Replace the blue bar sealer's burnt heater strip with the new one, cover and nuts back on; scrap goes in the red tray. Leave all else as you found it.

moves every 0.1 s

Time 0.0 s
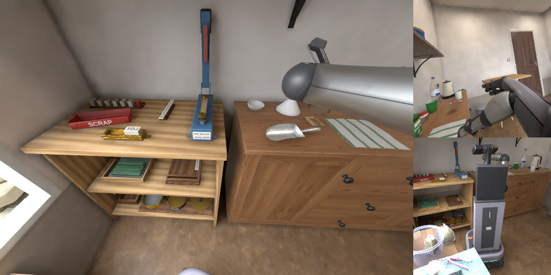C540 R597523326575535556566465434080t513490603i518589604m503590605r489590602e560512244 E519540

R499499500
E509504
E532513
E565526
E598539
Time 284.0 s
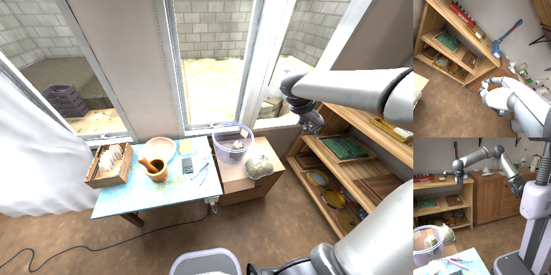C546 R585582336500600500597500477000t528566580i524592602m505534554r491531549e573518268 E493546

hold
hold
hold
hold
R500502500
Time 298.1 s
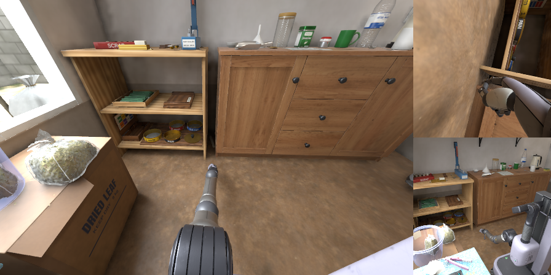C535 R519691415559569542446495584000t528566580i524592602m505534554r491531549e501630310 E414535

R500519500e501530496
hold
hold
hold
hold
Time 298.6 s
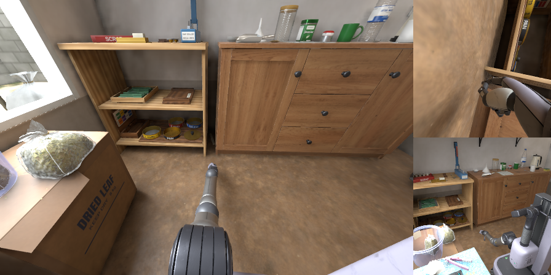C535 R519689415559569542446495584000t528566580i524592602m505534554r491531549e501631309 E414535

B500498500
B498490502
B495476506
B493461509
B491450511
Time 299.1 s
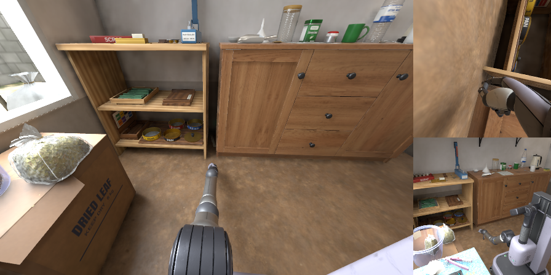C535 R519689415559569542446495584000t528566580i524592602m505534554r491531549e501631310 E414535

B490445512
B490446512
B491453510
B493465508
B496481505
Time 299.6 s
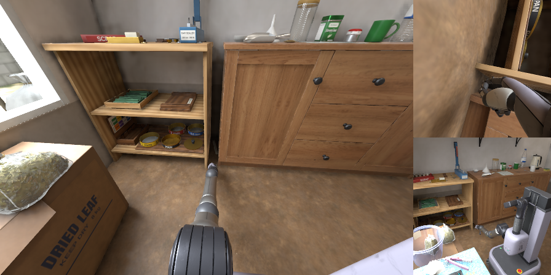C535 R519689415559569542446496584000t528566580i524592602m505534554r491531549e501630309 E414535

hold
hold
hold
hold
hold
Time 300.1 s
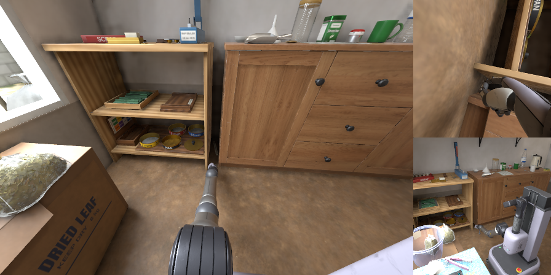C535 R519689415559569542446495584000t528566580i524592602m505534554r491531549e501631309 E414535

hold
B500496500
B499484500
B498468500
B498454500
B498447500
